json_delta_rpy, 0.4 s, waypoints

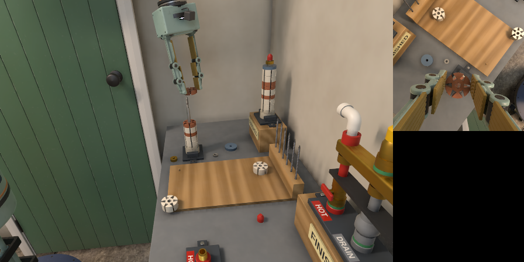R 731 242 283, 11 -17 -98, -87 -48 -2, 47. Base. Camera 737 -580 534, 0 89 -46, 100 -5 -9

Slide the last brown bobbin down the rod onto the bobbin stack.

{"arm": {"position": {"x": -14.2, "y": 8.6, "z": -4.2}, "rotation": {"roll": 0.5, "pitch": 1.3, "yaw": -2.8}, "grip": 0.24}, "base": {"forward": -0.1, "left": 0.0, "turn_left": 0.0}}
